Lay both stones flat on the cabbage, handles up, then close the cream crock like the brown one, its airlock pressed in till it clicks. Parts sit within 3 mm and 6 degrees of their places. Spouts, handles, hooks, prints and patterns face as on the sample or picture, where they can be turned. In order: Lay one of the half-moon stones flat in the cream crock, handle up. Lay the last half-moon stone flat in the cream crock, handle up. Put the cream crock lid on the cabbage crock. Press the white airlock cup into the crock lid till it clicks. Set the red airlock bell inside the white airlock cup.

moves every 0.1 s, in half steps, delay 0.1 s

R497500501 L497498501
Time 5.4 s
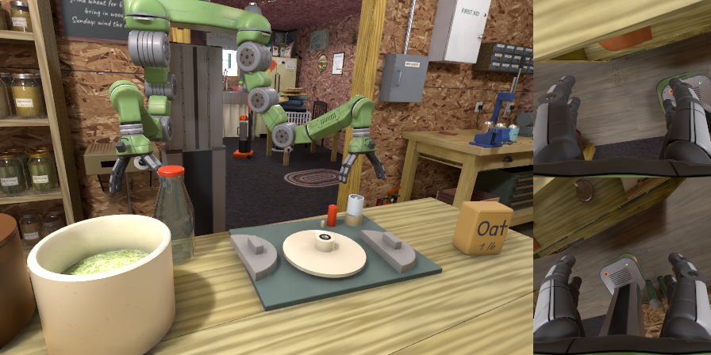C518 R410580450512599488401512496126t518426647i518574647m482574647r482426647e398550528 L590583507511598482401509487126t518574647i518426647m482426647r482574647e521554550

hold
Re500512494 Le500498500
hold
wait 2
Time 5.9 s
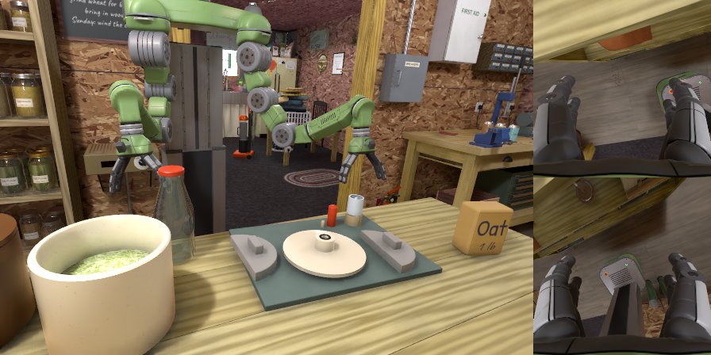C518 R410580450512599488401512496126t518426647i518574647m482574647r482426647e398552527 L590583507511598482401509487126t518574647i518426647m482426647r482574647e521554550

B502501501
B509504507
B519510516
B531517526
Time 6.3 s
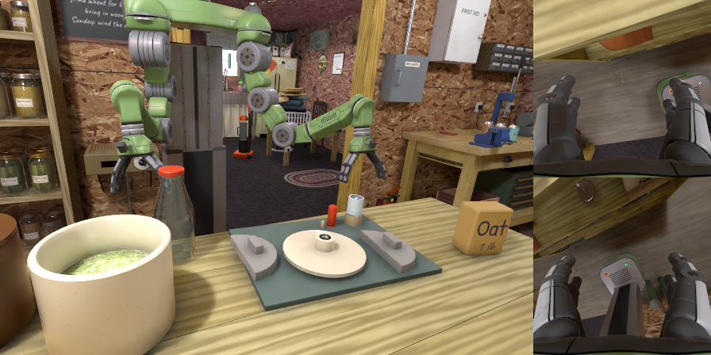C518 R413579449513598488401512495126t518426647i518574647m482574647r482426647e399552526 L591583508512598482401509485126t518574647i518426647m482426647r482574647e522554550

B541523533
B548527539
B552529542
B553529544
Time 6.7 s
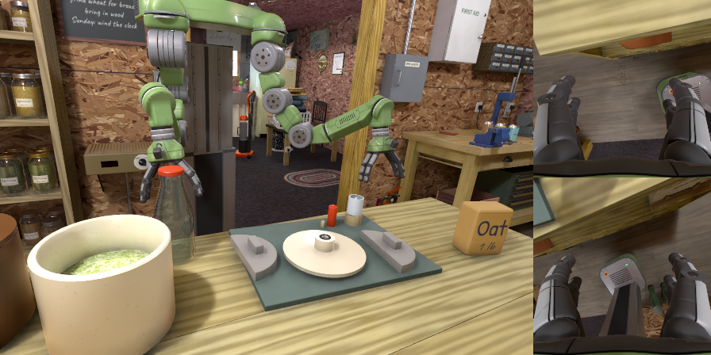C518 R442580437514599490402512485126t518426647i518574647m482574647r482426647e418552514 L614583514513598484403509476126t518574647i518426647m482426647r482574647e538554549

B550528542
B545525538
R492496506 B538521532
B529516524
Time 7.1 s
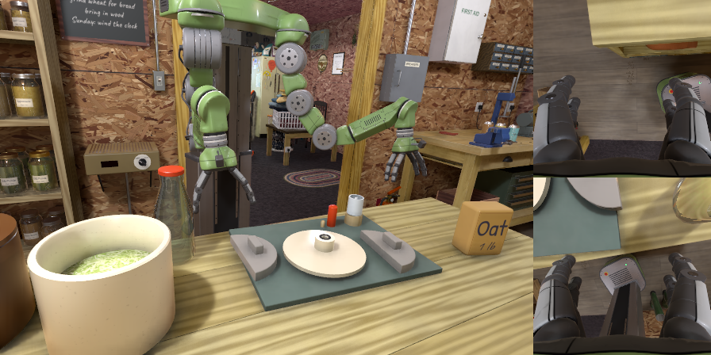C518 R477580428514599491404512474126t518426647i518574647m482574647r482426647e444551501 L639584523514598485407508465126t518574647i518426647m482426647r482574647e559554550

B518510515
hold
hold
hold
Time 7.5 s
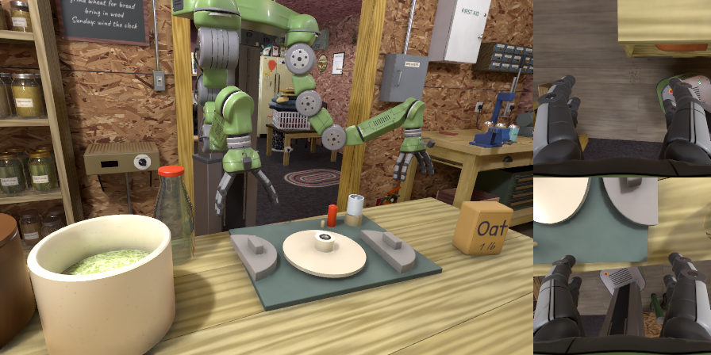C518 R489580426514599492405511470126t518426647i518574647m482574647r482426647e456551497 L647584527515598486408508461126t518574647i518426647m482426647r482574647e567554551

hold
hold
hold
hold
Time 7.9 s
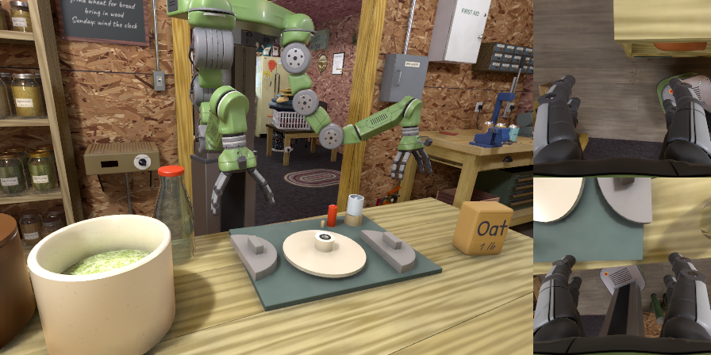C518 R487579426515598492405512470126t518426647i518574647m482574647r482426647e455551496 L645583528515598486408509461126t518574647i518426647m482426647r482574647e567554551

hold
hold
hold
R509496497t500501500i500499500m500499500r500501500
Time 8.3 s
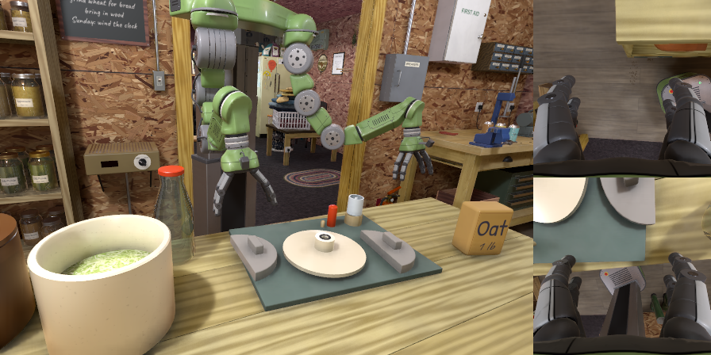C518 R488579426515599492405512470126t518426647i518574647m482574647r482426647e455551496 L646583527515598486408508461126t518574647i518426647m482426647r482574647e568554551

R530494491t500507500i500494500m500494500r500506500e504494480
R560488484496500499500t500512500i500488500m500488500r500512500e507484471 Le500498500
R585484479494500498500t500511500i500489500m500489500r500511500e514482463 Le500502500
R598480475490502497500t500509499i500489499m500489499r500511499e524494453
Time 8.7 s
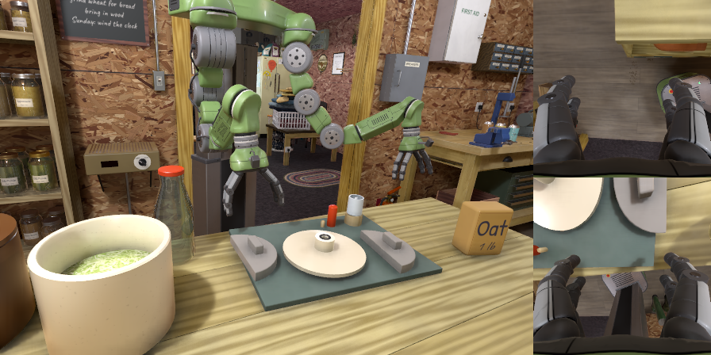C518 R496578423515598490405512470114t518435647i518565647m482565647r482435647e456550493 L646583527515598486408508461126t518574647i518426647m482426647r482574647e567553551

R603478474487502494500t500506500i500489500m500489500r500511500
R603478474486502491500t500505500i500489500m500489500r500511500
R603480473486502491500t500505500i500488500m500488500r500512500
R605480473489502490500t500506500i500489500m500489500r500511500
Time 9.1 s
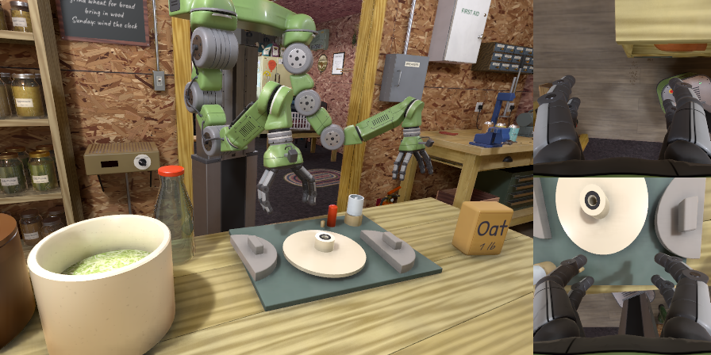C518 R518574418518597482405512471093t518443647i518552647m482552647r482448647e463550483 L646583527515598486408509461126t518574647i518426647m482426647r482574647e568554551

R605480473493500489500t500508500i500489500m500489500r500511500
R606480471501500492500t500509500i500488500m500488500r500512500
R605482469510500495500t500509500i500488500m500488500r500512500
R605484469518498495500t500509500i500488500m500488500r500512500
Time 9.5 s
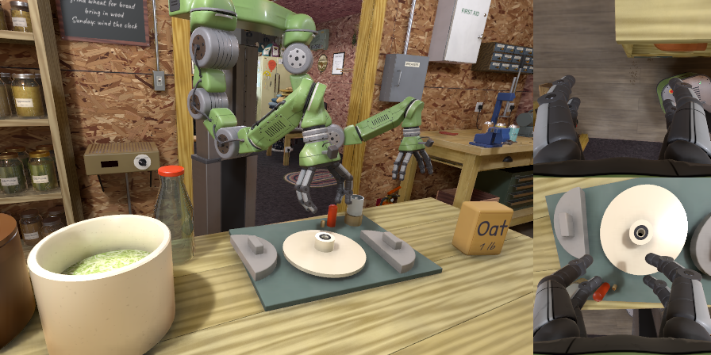C518 R541570412522596480406516471070t518453647i518539647m482539647r482461647e476548473 L646583527515598486408509461126t518574647i518426647m482426647r482574647e568554551

R605488469524498497500t500509500i500488500m500488500r500512500
R605492467526498498500t500511500i500489500m500489500r500511500
R603498468525498500500t500512500i500494500m500494500r500506500
R588514474519498500500t500512500i500496500m500496500r500504500
